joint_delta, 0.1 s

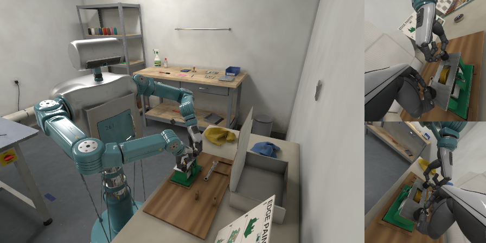R joints 83 12 -88 77 92 -52 -23, 484 74 115, 0 0 -100, 10 100 0, 7, tips 18 31 106, 18 62 108, 6 43 73. L joints 55 56 -58 121 50 -67 35, 465 195 116, -1 0 -100, -90 43 1, 6, tips 18 -32 106, 18 -62 107, 6 -43 70. Torso joints 344. Base. Camera 907 -539 721, -52 73 -45, 82 57 -2

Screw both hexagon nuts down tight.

R482429554343626361168498t500500500i500497500m500500501 L482447503538355340747497t500497500i500503500m500500504 B500500500
